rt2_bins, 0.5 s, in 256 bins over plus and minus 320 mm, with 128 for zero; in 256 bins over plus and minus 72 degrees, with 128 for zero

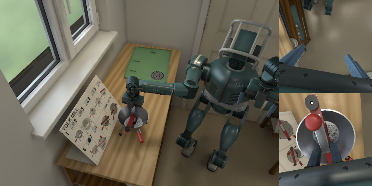R 526 -374 160, -1 -1 -100, -27 96 -1, 25. L 386 157 401, 0 0 -100, 0 100 0, 110. Base. Camera 1150 95 1054, -60 -41 -69, -57 82 0

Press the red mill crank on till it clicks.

0 128 128 128 128 128 128 153 128 128 128 128 128 128 0 128 128 128
